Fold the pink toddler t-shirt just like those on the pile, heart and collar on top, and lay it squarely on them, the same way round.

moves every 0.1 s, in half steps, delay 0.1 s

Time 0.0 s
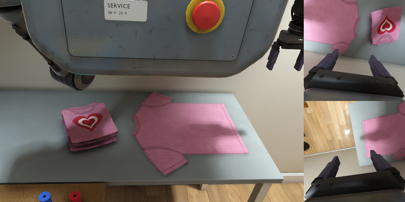C535 R624595449500600500400500494094e644491386 L493601471500600500400500494094e454577395

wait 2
R503504497500496500500
R510512492502490499500
R516522485502486499500
R518528482501480497500
R519536477503474497500
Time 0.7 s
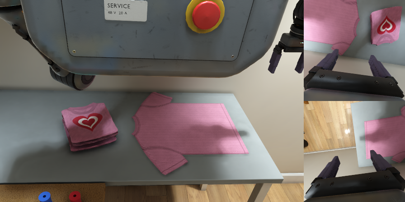C535 R627599446501600501401501483094e645495383 L493601471500600500400500494094e454577395

R517544472503468497500
R514554464501464497500
R509560464501458497500
R501566461498454496500e501566461
R490570459498450496500e497562467
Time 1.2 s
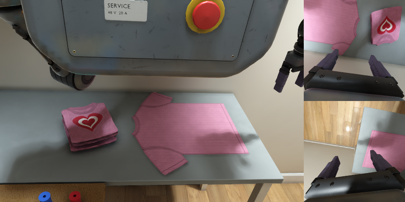C535 R630615436503600502415504448094e647512372 L493601471500600500400500494094e455576395

R480570461499448498500e493566466
R468574459497446499500e486578467
R458572465497444499500e482576473
R449568469497444499500e478574477
R444562473496444502500e475572480
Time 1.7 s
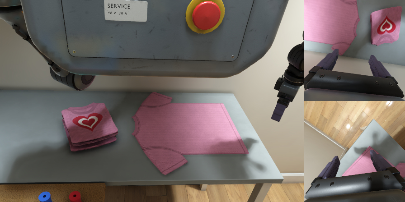C535 R621632427503600502448503415094e643532364 L493601471500600500400500494094e454577395

R439556477496448502500e472566485
R439548482498452501500e473558487
R442540485499456503500e475550491
R448532489499462503500e475544493
R458522493500470500500e479534496
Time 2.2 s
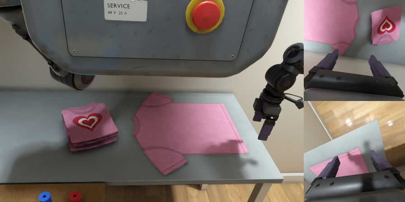C535 R604647421500600500495500400094e636548361 L493601471500600500400500494094e454577395

R468516496500478500500e484524498
R480510498500486500500
R491504499
hold
hold
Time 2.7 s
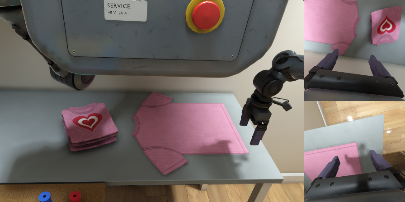C535 R599649420501600500506500400094e633551361 L493601471500600500400500494094e454577395

hold
L505508487500506500500
L512516476500510500495
L517522467500512500500
L518524465500516500491
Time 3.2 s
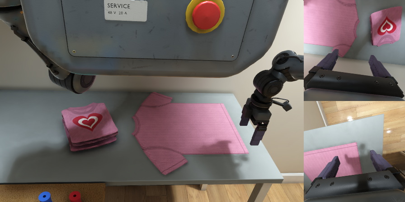C535 R599649420500600500506500400094e633551361 L495604465500600500400500502094e454579391

L518526460500518500500
L521528455500518500487
L522532452500518500500e506516457
L523534452500520500496
L525534449500522500500
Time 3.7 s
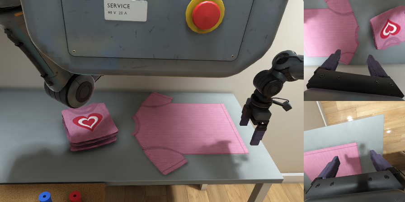C535 R599649420501600500506500400094e633551361 L501612454500600500402500518077e455583380

L524534447500522500495
L525536445500522500500
L529538443500524500495
L529538443498524501500
L528540441497524499495
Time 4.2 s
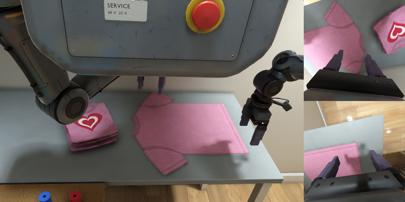C535 R599649420501600500506500400094e633551361 L509623437499600500409499542062e452586370

L528538441499524498500
L528538441500524500496
L527538444500524500500
L527538444500524500495
L527538444500524500500
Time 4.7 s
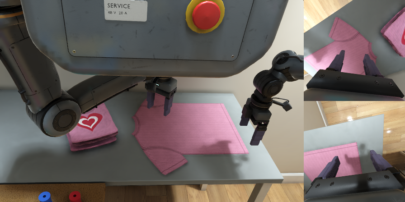C535 R599649420501600500506500400094e633551361 L517634421499600500421499562053e449587362

L526536446500522500496
L525534449499520498500
L525532449499520498496
L522532452500520500500
L519528458500518500497
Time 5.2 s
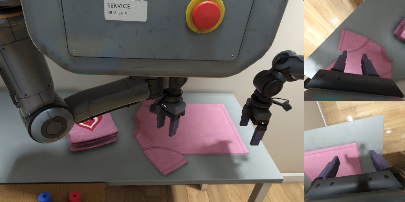C535 R599649420501600500506500400094e633551361 L523643407500600500435500576042e447588358

L519526462500518500500
L519524462500516500500
L517522467499514498500
L513518473499512498500
L508510484500506500500
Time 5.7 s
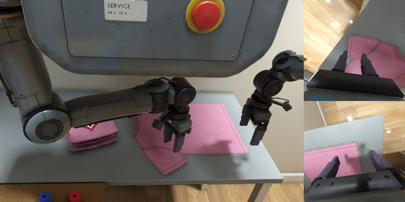C535 R599649420501600500506500400094e633551361 L528649398500600500446500584042e447588358

L502502495500502500497
L500500500500500500497
L498500501500500500497
L500500500500500500497
hold
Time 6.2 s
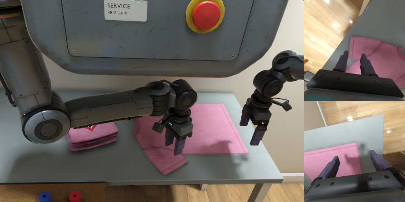C535 R599649420501600500506500400094e633551361 L528649398500600500446500584039e447588358

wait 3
R499500498 L498500501
R497500497 L497500499 B501498500
R495500498 L494500496 B501497500
R495500498 L494500496 B502497500
R491500495 L491500495 B502496500
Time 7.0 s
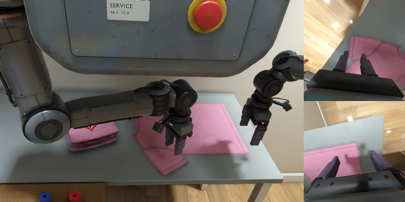C535 R599649420501600500506500400094e634551361 L528649397500600500446500584039e446588358

R490500496 L490500496 B502495500
R493500494 L491500495 B503495500
R488500492 L488500492 B503494500
R484500493 L486500493 B503493500
R487500490 L487500490 B504493500
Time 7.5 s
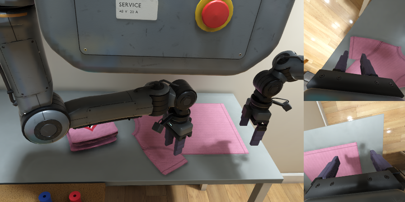C535 R599649420500600500506500400094e637552362 L528649397500600500446500584039e446588358

R487500490 L485500491 B505492500
R481500490 L481500490 B505491500
R482500488 L483500490 B504491500
R481500486 L481500486 B505490500
R479500487 L479500487 B505489500
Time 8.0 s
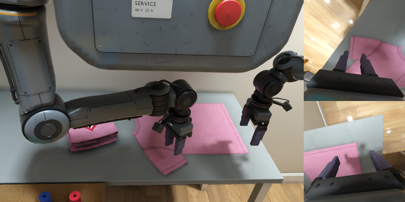C535 R599649420501600500506500400094e640553363 L528649397500600500446500584039e446588358

R478500489 L480500489 B506489500
R477500486 L479500485 B506489500
R477500486 L474502485 B506488500
R477500486 L477500486 B506487500
R476500484 L477500486 B507487499
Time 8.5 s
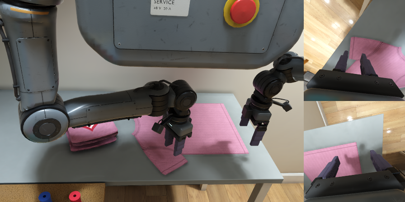C535 R599649420501600500506500400094e645555366 L528649397500600500446500584039e446588359

R474500485 L474500485 B507487499
R472500485 L472500483 B507486500
R474500483 L475500482 B507486500
R475500482 L474500483 B507486500
R471500482 L472500483 B508486500
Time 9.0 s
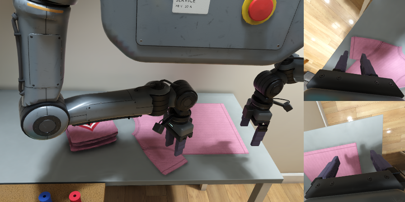C535 R599649419501600500506500400094e650558368 L528649397500600500446500584039e445586360

R471500482 L471502482 B508485500
R472500483 L472500483 B508485500
R471500482 L474500483 B507485500
R469500482 L471500482 B507485500
R473500481 L471500482 B508485500
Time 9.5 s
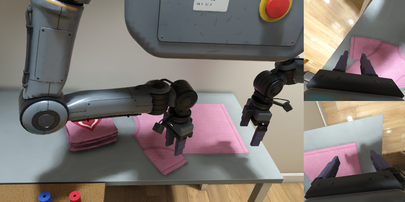C535 R599649419500600500506500400094e655561371 L528649397500600500446500584039e445584362

R473500481 L471500482 B508485500
R472500483 L472500483 B508485500
R471500482e482516488 L471500482 B508485500
R471500482 L472502483 B508485500
R472500483 L472500483 B507485500
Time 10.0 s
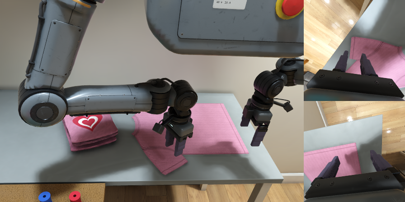C535 R599649419500600500506500400094e659565374 L528649397500600500446500584039e445580364

R472500483 L473500481 B507485500
R474500483 L473500481 B507485500
R474500485 L472500485 B507486500
R474500485 L474500485 B507487500
R472500483 L474500483 B507487500
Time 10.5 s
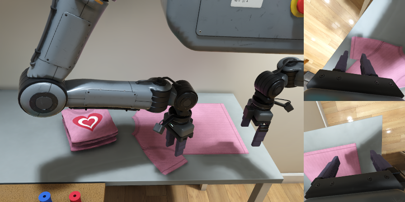C535 R600649419501600500506500400094e663568376 L528649396500600500446500584039e444576368

R474500485 L475500486 B507487499
R477500486 L477500486 B507487499
R477500486 L477500486 B506488500
R477500486 L478500487 B506488500
R479500487 L479500485 B506489500
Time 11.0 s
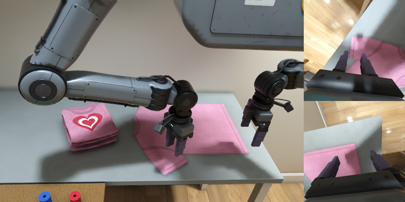C535 R600649419501600500506500400094e667570378 L528649396500600500446500584039e444571373

R483500490 L479500487 B505490500
R480500489 L480500489 B505490500
R479500487 L482500488 B505490500
R484500492 L485500491 B505491500
R484500493 L485500491 B504492500
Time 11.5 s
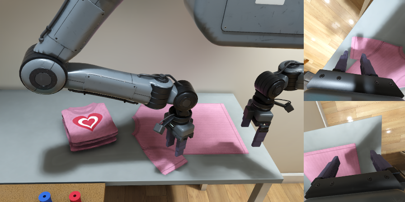C535 R600649419501600500506500400094e670571381 L529649396500600500446500584039e444568379

R485500489 L484500492 B504493500
R489500489 L485500491 B503493500
R489500494 L489500494 B503494500
R491500495 L491500493 B503495500
R491500493 L491500493 B502496500
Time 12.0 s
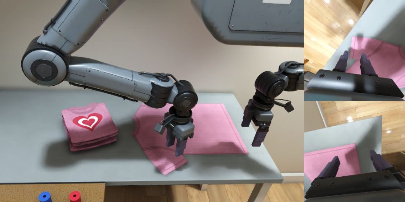C535 R600649419501600500506500400094e672572384 L528649396500600500446500584039e444565382

R491500495 L494500496 B502496500
R494500496 L496500495 B502497500
L496500500 B501497500
R497500499 L496500500
hold
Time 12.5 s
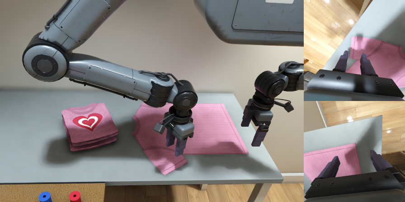C535 R600649419501600500506500400094e674572385 L529649396500600500446500584039e444564384

hold
R498500501 L498500501
hold
hold
R500502500500500500460 L500502500500500500494
R499510503500500500460 L501510502
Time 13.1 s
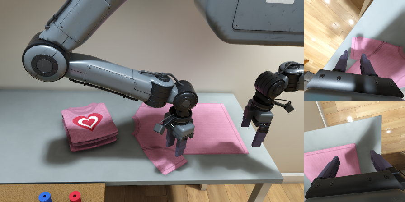C535 R600650418501600500506500400094e674572386 L529649396500600500446500584039e444564384

R499518503500500500460 L501518502500498500500
R502524504500500500460 L500524504500496500500
R502530504500500500460 L500530504500496500500
R502534504500500500472 L502534504500496500500
R502536506 L502536504500496500500
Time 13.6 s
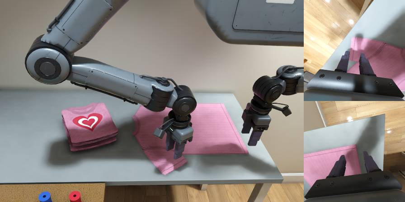C535 R600656419501600500506500400040e677572395 L529656397500600500444500583033e447566383

R502536506 L500536504500496500500
R500534506 L500536504500496500500
R500532506 L500534504
R500532504499498503500 L500532504500498500500
R500528504 L502526504500496500500
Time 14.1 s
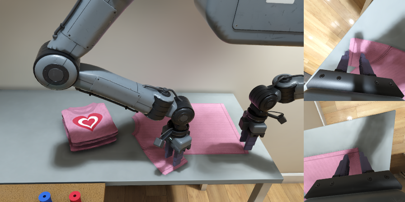C535 R600666421501600500506500400033e676572401 L529666398500600500442500581033e450569383

R502522504 L501520502
L500512500
R500502500
hold
hold
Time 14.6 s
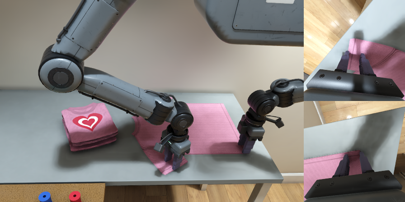C535 R600669422500600500507500400033e676572402 L529669399500600500440500580033e452570383

R500502500 L498500501
L498502501
R500504500 L500502500
R500504500
R500504500 L500502500
hold
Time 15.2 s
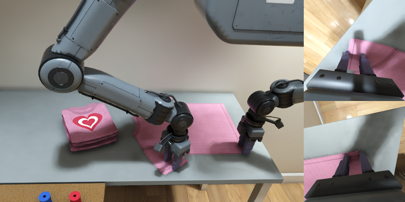C535 R600670422500600500507500400033e676573402 L529670399500600500440500580033e452570383

R500502500 L500502500
R500502500
R500504500
R500504500 L500502500
R498504501500500500495 L501502502500500500495
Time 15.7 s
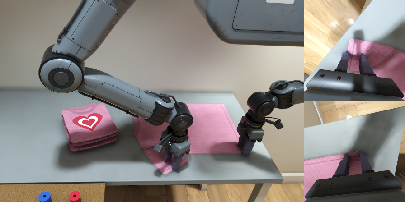C535 R600671422500600500507500400033e675573402 L529670399500600500440500580033e452570383

R499506503 L499502503
R500506504500500500490 L497500503500500500491
R500506506 L495500504
R499506509500500500490 L495500504500500500489
R499504509 L495500504
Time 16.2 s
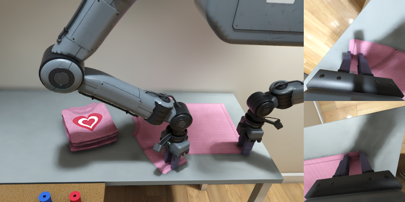C535 R600671423500600500507500400032e675573403 L528671400500600500440500580020e452570382

L497500503500500500495
R500504504500500500490 L498502505
R500506504500500500490 L497502503500500500496
R500506504498500501496 L497502503
R500504504498500501495 L495502504500500500497
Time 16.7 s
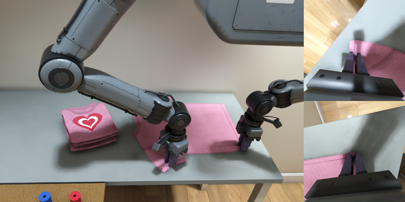C535 R600671424500600500507500400007e674573403 L527671401500600500440500580006e451570382

R500504504 L496502506
R499506503500500500495 L497504503500500500495
hold
R500504500
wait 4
R501506502
hold
hold
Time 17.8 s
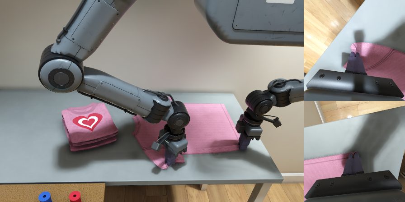C535 R600671425500600500507500400004e674574403 L527671401500600500440500580003e451570382

Le497500514
Le494500539
Le492498555
Le494498561
Le497498562
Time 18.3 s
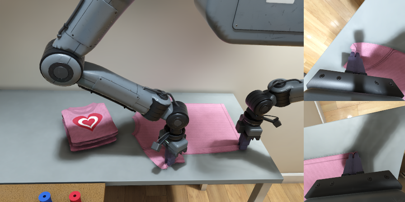C535 R600671425500600500507500400004e674574403 L527671401500600500440500580003e450569393

Le501498562
Le504496563
Le509496563
Le514494566
Le516494567
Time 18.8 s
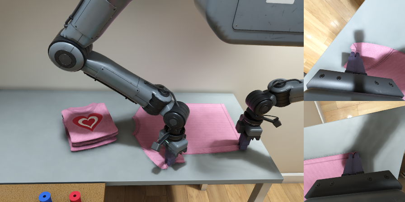C535 R600671425500600500507500400004e674573403 L527671401500600500440500580003e451568410

Le521494567
L500502500e525492567
Le530492568
Le534490568
R500504500500502500500 L498496501498502501500e525490550
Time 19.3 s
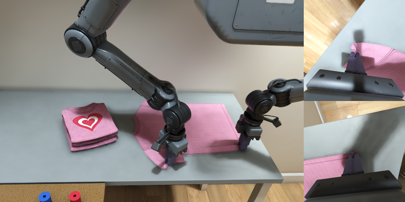C535 R600671425500600500507500400004e674574403 L527671401500600500441500580003e458566428

R501500502 L497486503498506501500
R501496502 L496480502500510500500
R501494502 L497476503500512500500
R499492503 L500474506500512500500
R499490503 L501474508500512500500
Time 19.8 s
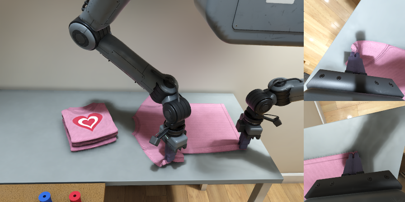C535 R600670425500600500506500400004e674573402 L527665403500600500449500586003e458563432

R499490503 L498476512501512502500
R500490504 L499474513501512502500
R500490506 L500474515500512500500e497488514
R500490506 L499474518500514500500
R499490509 L499474520500514500500
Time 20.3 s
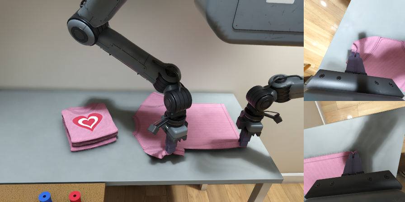C535 R600667427500600500506500400004e674573401 L526657407500600500460500591003e457560435

R499490509 L498474522500514500500
R498492512497500499500 L497476525496514500500
R498492512491500499500 L499478529490514497500
R499492513488500498500 L498478531488516496500
R498492512487500499500 L496478534488516496500
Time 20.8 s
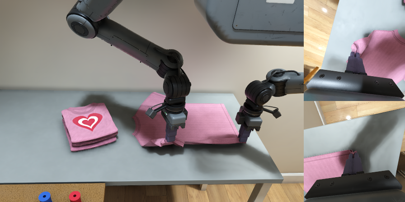C535 R599664430500600494506494400004e669577398 L526650414502600493473507596003e455555439

R499492513487500499500 L497480536488514496500
R499492513487500499500 L498484538486514497500
R474490521491498504500e470514558 L499488535488514498500
R462490522494496507500e510486625 L499490530490512497500e508480525
R496496510489498500500e537454660 L499492529491510499500
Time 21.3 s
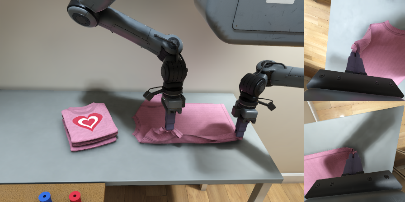C535 R594662434498599485508485402004e661580411 L525647424503598482485518597003e455549445

R537504500484504493500e536444636 L499494530491510499500
R536502505483504494500e512464583 L500496532488514498500
R512498508483500496500e490486549 L498496538487516499500
R499498513484500498500e479494539 L494498543485516500500
R499498513488500498500e483494528 L497500536487512499500
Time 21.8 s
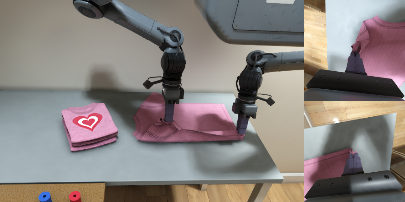C535 R599662437502596471505471404004e663572433 L524646433500596471497529596003e459545451

hold
R500500500498500501500 L500500500500502500500
hold
hold
hold
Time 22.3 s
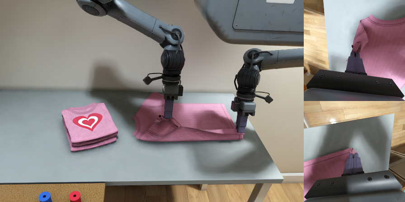C535 R599661437502595469506469405004e662572435 L525646435500595469499531595003e460545452

hold
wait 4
R500500504493500499500 L499502518494508500500
R498498512487500499500e481496527 L500504537487514501500
R499496518485498500500e478490537 L499506546486516502500
R500500515485500500500e477488539 L499510539486516502500
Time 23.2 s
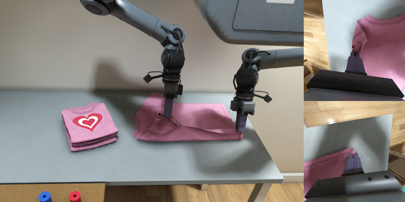C535 R599661439502593463506463407004e659571440 L524646440498593463506537593003e466544456

R498504512486500497500e478488537 L498514533486516502500
R499504513487500499500e475488534 L498514533487514501500e550494527
R498504512487500499500e475488529 L496516534488514503500e558486530
R500504511487500499500e475490528 L498520531488516503500e566488529
R499504509487500499500e472492527 L498522527488516503500e569494526
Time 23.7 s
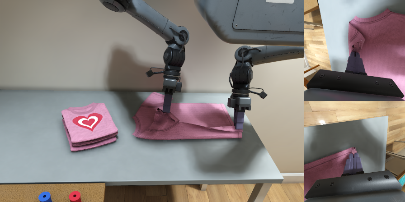C535 R599662443503587450505450413004e652567449 L524651450489587451519550585002e481543464

R499506509487500499500e471492525 L500522526488514503500e570502517
R499508509487500499500e469492524 L499522524489514505500
R501508508487500499500e468492522 L499524518489514505500
R500508506488500498500e467492520 L497526514489512505500
R500508504489500500500e466494516 L499526513489512505500
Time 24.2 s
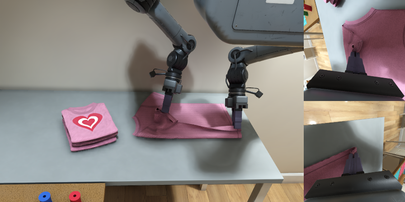C535 R599664445504580440505440420004e644565455 L523658456479580444527560575002e500546466

R500508504489500500500e463494515 L500524511489514505500
R501508502488500498500e458496513 L499524509491512504500
R499508503488500498500e457496511 L495524504491510506500
R499506503491500499500e461496510 L498516505495508504500
L507506506
